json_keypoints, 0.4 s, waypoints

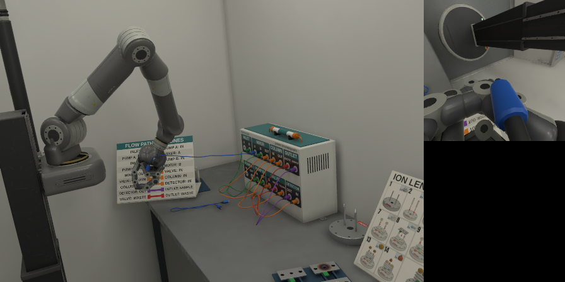R 290 93 167, -60 13 -79, -77 17 61, 0, tips 0 -21 168, 30 -49 54, 0 -8 177, -30 -50 53. Base. Camera 29 -1414 689, 36 90 -25, 91 -40 -11
{"arm": {"points": [362.0, 76.9, 262.0, 298.1, 91.1, 160.9, 282.7, 94.4, 173.1], "thumb": [0.0, -21.3, 167.8], "index": [30.3, -48.9, 54.5], "middle": [0.0, -8.3, 176.7], "ring": [-30.3, -50.1, 53.4]}, "base": [0.0, 0.0, 0.000]}

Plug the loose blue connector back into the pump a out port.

{"arm": {"points": [358.6, 76.6, 263.1, 294.9, 90.7, 161.9, 279.4, 94.1, 174.1], "thumb": [0.0, -6.5, 165.5], "index": [30.3, -15.0, 27.9], "middle": [0.0, -5.5, 27.1], "ring": [-30.3, -12.5, 24.8]}, "base": [-0.2, 0.0, 0.000]}
